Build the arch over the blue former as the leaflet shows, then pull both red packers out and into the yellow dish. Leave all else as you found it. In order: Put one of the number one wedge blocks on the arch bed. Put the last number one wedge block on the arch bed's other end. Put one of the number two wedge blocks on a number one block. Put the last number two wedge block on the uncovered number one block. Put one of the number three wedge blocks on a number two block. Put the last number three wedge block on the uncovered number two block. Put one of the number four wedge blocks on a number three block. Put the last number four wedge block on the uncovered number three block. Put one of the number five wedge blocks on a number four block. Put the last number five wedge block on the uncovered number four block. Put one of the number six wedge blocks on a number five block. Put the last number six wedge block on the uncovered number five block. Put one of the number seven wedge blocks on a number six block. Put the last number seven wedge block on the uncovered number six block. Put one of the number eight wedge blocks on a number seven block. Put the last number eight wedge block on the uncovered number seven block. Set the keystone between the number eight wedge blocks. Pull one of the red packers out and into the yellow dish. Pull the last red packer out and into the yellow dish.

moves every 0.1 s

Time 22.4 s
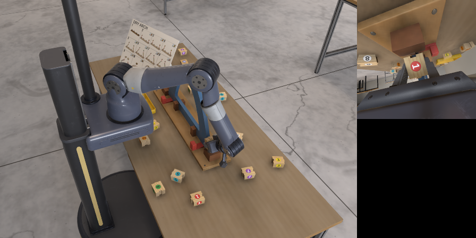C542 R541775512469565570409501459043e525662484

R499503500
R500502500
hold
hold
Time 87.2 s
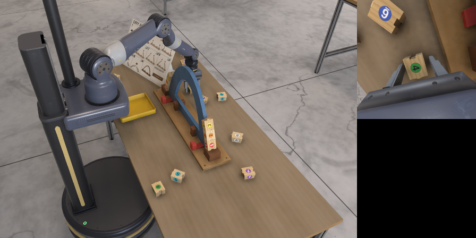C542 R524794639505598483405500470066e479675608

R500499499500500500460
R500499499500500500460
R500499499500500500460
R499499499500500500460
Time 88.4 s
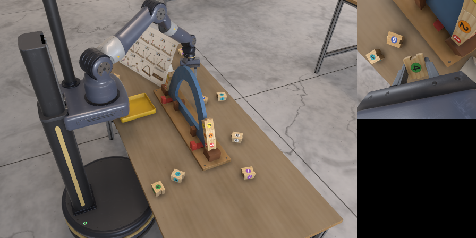C542 R521769635510597476401512507043e474656606

R489447484496535486500
R489450484497536485500
R490457484497536484500
R491462484498535484500
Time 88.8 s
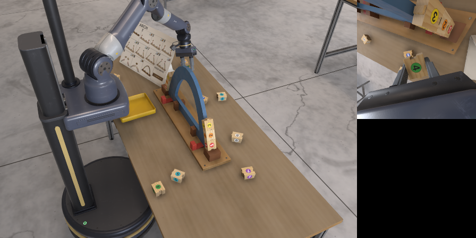C542 R516750628516592465423534554043e466641602

R491468485499534483500
R491472486499533481500
R491476486499533480500
R491478486500533480500
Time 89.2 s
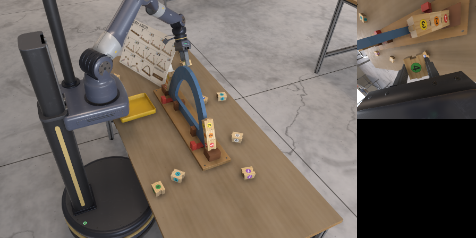C542 R512738623521587455470550581043e460633600

R490482487501532479500
R489485488501532478500
R489488488502531477500
R488490488502530477500
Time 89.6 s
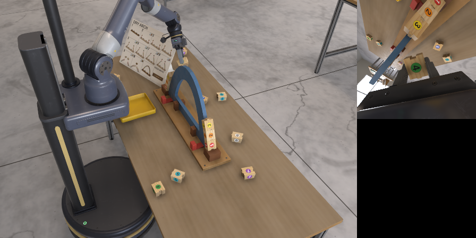C542 R508732618526580445526549583043e456629600

R486494489502530476500
R485497490503529475500
R484501491503527475500
R483504491503526475500
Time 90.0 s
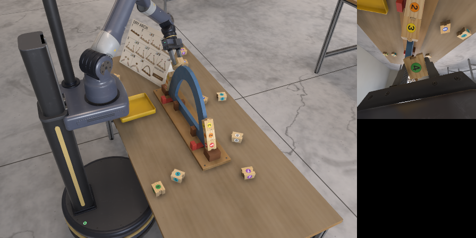C542 R502732614528573438568531567043e453629602

R484506492503523477500
R486508492503519479500
R491510493502514484500
R495510493502509489500
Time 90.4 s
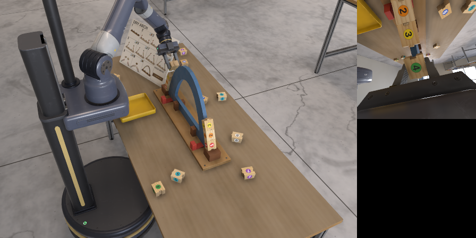C542 R496736611531565431590503543043e451632606

R498506495501505494500
R499501497
hold
hold
R501506497501500501500
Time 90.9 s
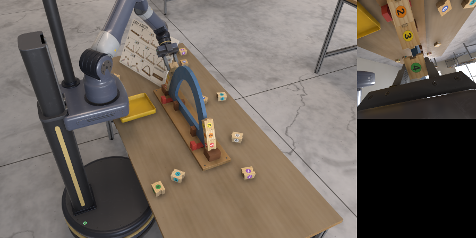C542 R496737611531565430591500540043e451633607

R502511496
R502511496
R501508497
R500506498
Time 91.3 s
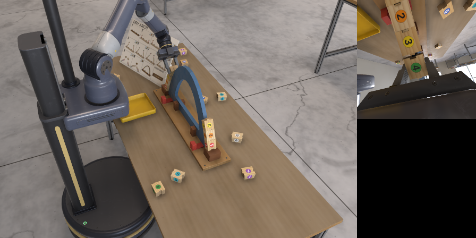C542 R497742610530565431592500540043e453635608

R500505498
R500503499
R499502499
R499501499
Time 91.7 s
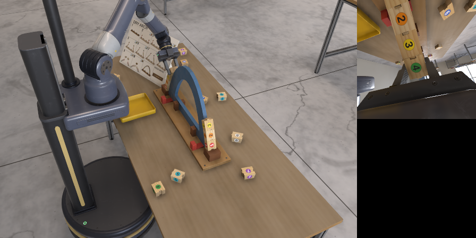C542 R497743610531565431592500540043e453637608

hold
hold
R500499499
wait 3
R499500499500500500523
hold
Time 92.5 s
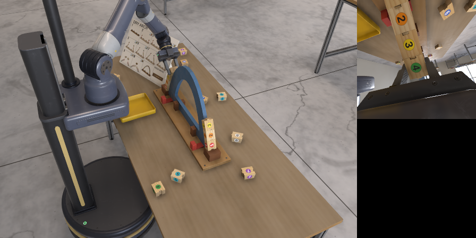C542 R497743610530565431592500540047e453637608

hold
R500499498
hold
hold
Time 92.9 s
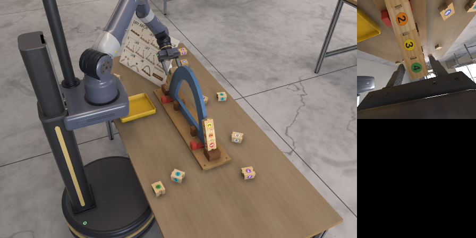C542 R497743610530565431592500540066e453637608

R500499499
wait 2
R495491506500500501500
R490483513500498503500
R481481513498490510500
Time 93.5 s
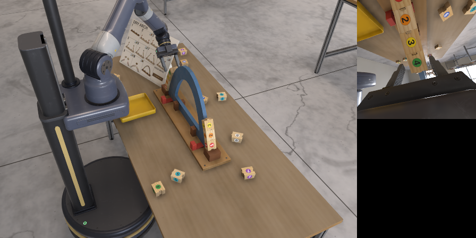C542 R494739614530566431590504543066e451635608

R472483507495483518500
R468487498493478522500
R470492489493475525500
R475499482493474526500
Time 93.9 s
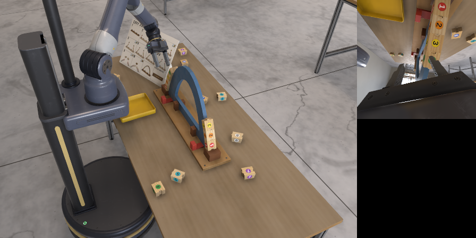C542 R482735613530569435569532565066e443627605

R480504477493474525500
R487509471493474524500
R494513466494473524500
R500517461493472524500
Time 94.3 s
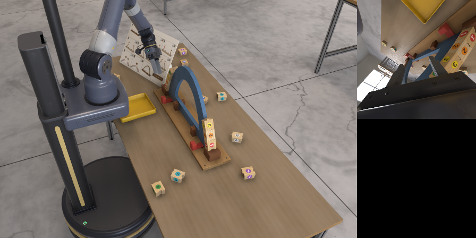C542 R476738601529574440522556580066e441622600

R505520458493471524500
R509523455493471523500
R512524453494472522500
R514526451493471522500
